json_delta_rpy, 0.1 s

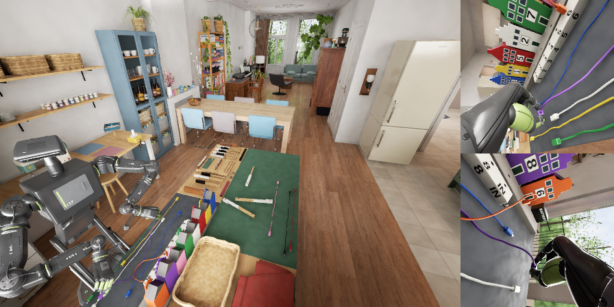R 508 -227 77, 7 -60 -80, 98 -10 16, 1, tips 15 35 124, 16 58 126, 7 45 64, -10 42 58, -22 41 52. L 424 220 74, -10 55 -83, -97 -26 -5, 2, tips 15 -34 125, 16 -59 126, 7 -45 65, -10 -42 58, -22 -41 53. Base. Camera 1247 -374 1077, -37 78 -51, 91 42 -2

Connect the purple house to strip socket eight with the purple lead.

{"right": {"position": {"x": 6.3, "y": 12.7, "z": 3.6}, "rotation": {"roll": 5.1, "pitch": -2.6, "yaw": -2.9}, "grip": 0.00}, "left": {"position": {"x": 1.4, "y": -1.1, "z": 1.9}, "rotation": {"roll": -4.9, "pitch": -2.1, "yaw": 1.3}, "grip": 0.00, "index": {"index_x": 0.0, "index_y": -0.2, "index_z": 1.1}, "middle": {"middle_x": -1.0, "middle_y": 0.1, "middle_z": -1.0}, "ring": {"ring_x": 0.1, "ring_y": 0.1, "ring_z": -1.0}}}
